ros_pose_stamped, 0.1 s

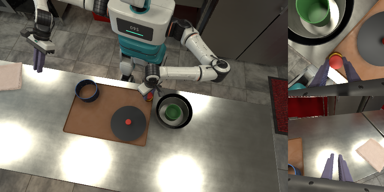R 514 -388 1149, 64 -18 -75, -26 -96 0, 14. L 400 180 1020, 0 0 -100, 87 -49 0, 44. Camera 744 246 1883, -36 -10 -93, -34 94 3
right_pose: {position: {x: 0.5135, y: -0.3876, z: 1.1486}, orientation: {x: 0.926, y: -0.123, z: 0.354, w: 0.049}}
right_gripper: {position: 0.0145}
left_pose: {position: {x: 0.3995, y: 0.1802, z: 1.0198}, orientation: {x: -0.863, y: -0.505, z: 0.000, w: 0.000}}
left_gripper: {position: 0.0439}

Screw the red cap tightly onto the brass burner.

right_pose: {position: {x: 0.5145, y: -0.3874, z: 1.1480}, orientation: {x: 0.926, y: -0.123, z: 0.353, w: 0.049}}
left_pose: {position: {x: 0.3998, y: 0.1803, z: 1.0130}, orientation: {x: -0.957, y: -0.288, z: 0.003, w: -0.003}}
left_gripper: {position: 0.0330}
